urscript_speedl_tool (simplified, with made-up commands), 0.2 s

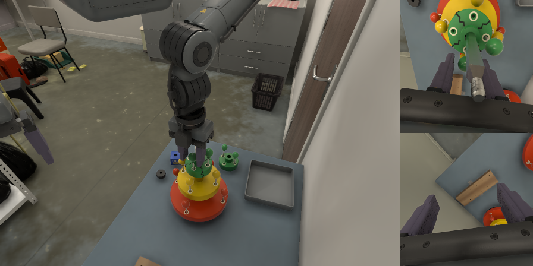R -307 280 227, 0 100 0, 79 0 61, 94. L -23 433 389, 0 100 0, 89 0 -45, 38. Base. Camera 1429, 0 67 75, 100 1 0

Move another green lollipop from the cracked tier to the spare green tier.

right: speedl(in_tool([0.000, 0.000, 0.000, 0.00, 0.00, 0.00]), a=5)
right: rq_move(0)
left: speedl(in_tool([0.000, -0.001, 0.002, 0.00, 0.00, 0.00]), a=5)
left: rq_move(208)
set_base([0.000, 0.000, 0.00])
